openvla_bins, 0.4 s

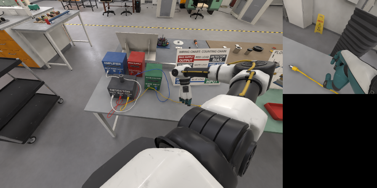R 325 54 712, 30 61 73, -16 79 -60, 19, tips 17 23 106, 17 71 108, 7 44 74, -10 40 66, -22 39 59. Base. Head -38 52. Camera 1536, 0 -61 -79

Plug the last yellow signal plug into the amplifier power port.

195 139 148 124 140 121 52 128 128 128 128 128 128 128 128 128 128 128 128 128 128 128 128 128 128 128 128
